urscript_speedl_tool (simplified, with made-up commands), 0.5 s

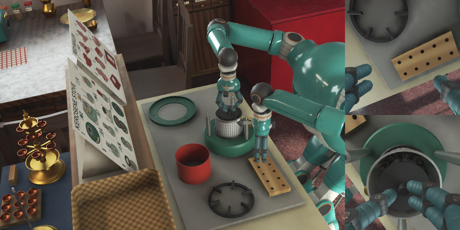R 118 1057 1431, -1 100 0, -98 -1 20, 14, tips 0 -16 146, 12 14 146, -12 15 147. L 203 1032 1139, 1 100 0, 25 -1 97, 80, tips 0 49 145, 12 -47 147, -12 -47 147. Base. Camera 1245, -6 60 80, 99 11 0

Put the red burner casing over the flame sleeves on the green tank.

right: speedl(in_tool([0.000, 0.000, -0.044, 0.00, 0.00, 0.00]), a=5)
right: rq_move(214)
right: set_thumb([0.000, 0.000, 0.000])
right: set_index([0.000, 0.003, 0.000])
right: set_middle([0.000, 0.002, -0.002])
left: speedl(in_tool([0.000, 0.000, 0.000, 0.00, 0.00, 0.00]), a=5)
left: rq_move(93)
left: set_thumb([0.000, 0.000, 0.000])
left: set_index([0.000, 0.000, 0.000])
left: set_middle([0.000, 0.000, 0.000])
set_base([0.000, 0.000, 0.000])
